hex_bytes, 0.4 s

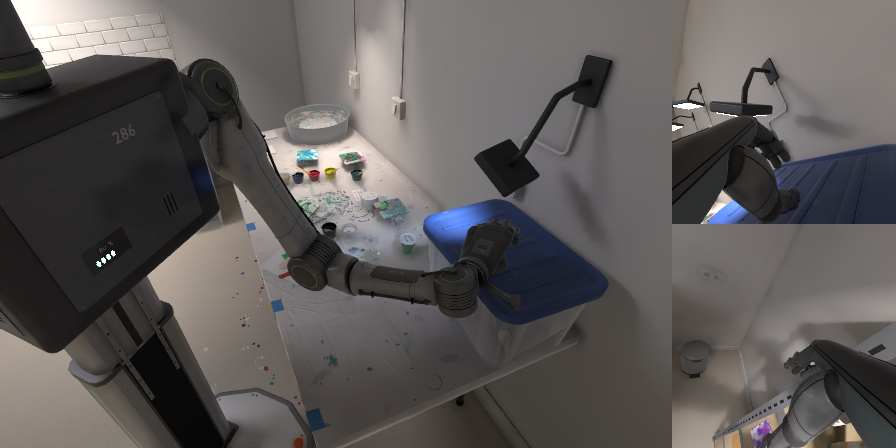R -213 219 -45, 0 100 0, 91 0 -41, 114, tips 18 -13 147, 25 124 148, 5 125 149, -15 125 145, -33 122 123. L 359 601 651, 54 67 50, -33 72 -61, 40, tips 18 -27 147, 25 -85 149, 5 -84 149, -15 -85 144, -33 -87 130. Camera 903, -4 60 80, 100 7 0

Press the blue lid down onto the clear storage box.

80A7FD7FD8008007FF00080080080080080080080080080080080080080080080049685D5B677965581FA618008008008008008008008008007FE7F2800800800800
